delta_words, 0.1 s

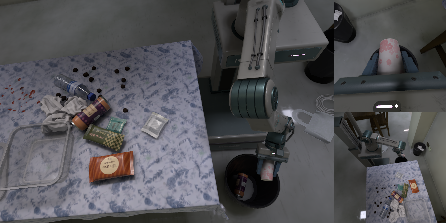R 325 891 182, -13 76 -63, -98 -1 20, 51. Camera 1397, -9 87 49, 99 11 0

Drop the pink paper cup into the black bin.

R right 2 down 58 tipaway 0 close 1
